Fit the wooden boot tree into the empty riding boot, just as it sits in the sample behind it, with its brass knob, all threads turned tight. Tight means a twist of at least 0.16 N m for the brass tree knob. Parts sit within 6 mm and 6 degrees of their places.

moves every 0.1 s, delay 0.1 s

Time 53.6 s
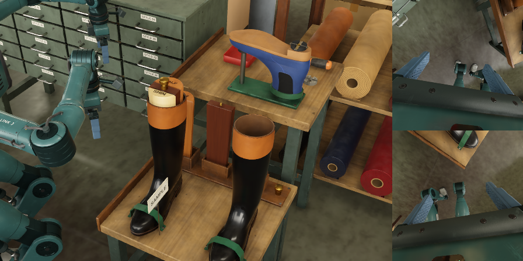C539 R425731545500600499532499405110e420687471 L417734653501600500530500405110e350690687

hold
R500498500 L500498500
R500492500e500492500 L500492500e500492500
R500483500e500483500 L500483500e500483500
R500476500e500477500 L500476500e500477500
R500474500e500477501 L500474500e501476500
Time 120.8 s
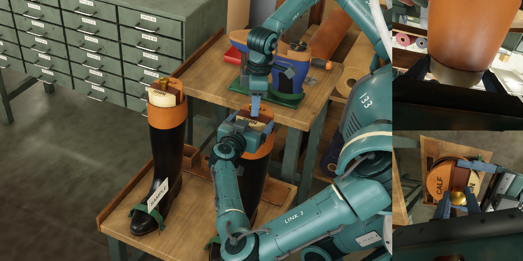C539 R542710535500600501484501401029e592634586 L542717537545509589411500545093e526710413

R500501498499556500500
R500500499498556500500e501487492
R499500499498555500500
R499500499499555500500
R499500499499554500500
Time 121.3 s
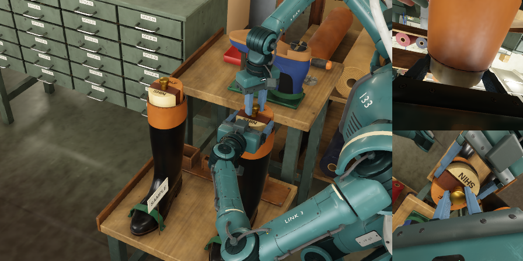C539 R542710534501600500408501461029e593627581 L542717537545509589411499545093e526710413

R500500500500555501500
R500499500500552500500e502484487
R499499500500534500500
hold
R500499500
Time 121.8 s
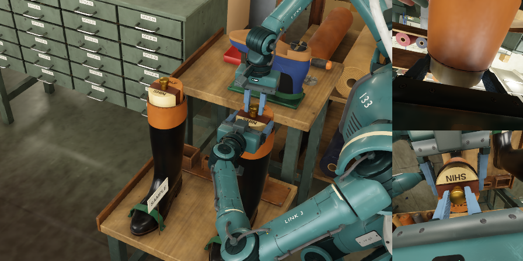C539 R542710534500600500408500538029e593621576 L542717537545508589411500545093e526710413

hold
R500499499500500500510
hold
R500500500
hold
R500501501500496500500
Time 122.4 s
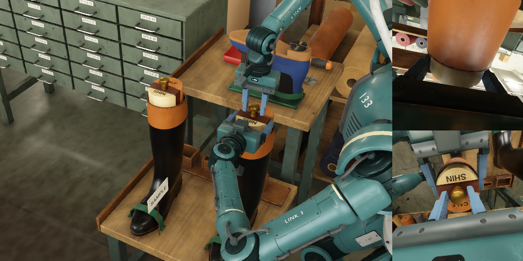C539 R542710534500600500408500539039e593620576 L541717537545509589411500545093e526710414

R501500500500478500500
R501500500500459500500
R501500500500450500500
R500500500500447500500
R500500500501447501500
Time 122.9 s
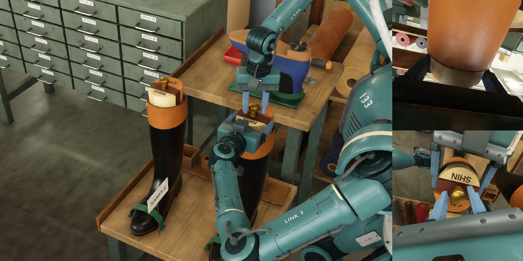C539 R542710534500600500400500491039e593625580 L542717537545509589411500545093e526710413

R500501501501447501500
R501501501500447500500e500511507
R501500501500447500500
R500499500500446500500
R500500500501447500500
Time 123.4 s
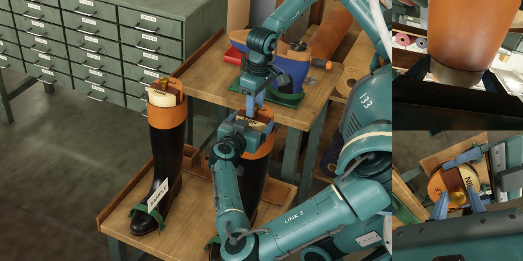C539 R542710534500600500451500413039e593631584 L542717537545509589411500545093e526710413

R500501500501447500500
R500501500500448501500e499509505
R500500501500447500500
R500500501500448500500
R500500500500447500500
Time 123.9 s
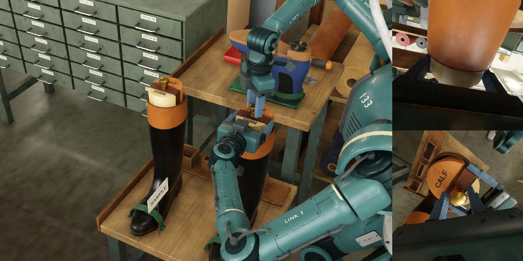C539 R542710534500600500543500410039e592637587 L542717537545509589411500545093e526710413

R500500500500447501500e500507503
R500500500500446500500
R500500500501447500500
R500500500500448500500
R500500500500448500500e499507502
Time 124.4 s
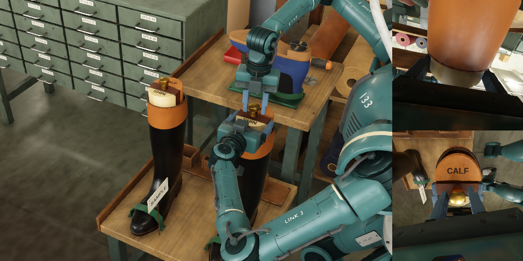C539 R542710534500600500599500485039e591642589 L542717537545509589411500545093e526710413

R500500500500447500500
R500500500500447501500
R500500500500447501500
R500500500501448500500e499505501
R500500500501447500500
